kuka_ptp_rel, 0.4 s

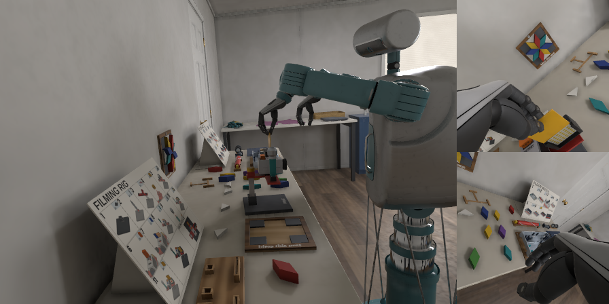R joints 119 63 -91 139 74 -106 105, 408 -278 286, 0 0 -100, 82 -57 0, 31, tips 15 24 124, 24 69 126, 7 70 125. L joints 115 0 -94 85 70 -102 105, 520 -24 284, 2 5 -100, -91 -41 -4, 0, tips 15 -41 124, 24 -53 125, 6 -54 125. Torso joints 293. Base. Camera 193 1166 454, 39 -90 -19, -92 -38 -8

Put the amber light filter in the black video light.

R: GRIP(31.2)
L: PTP_REL {A1 -0.78, A2 -0.13, A3 -0.41, A4 -0.21, A5 -0.30, A6 0.27, A7 0.01}
L: SET_thumb({thumb_x 1.0, thumb_y 0.1, thumb_z -0.9})
L: SET_middle({middle_x -0.2, middle_y -0.9, middle_z 0.7})
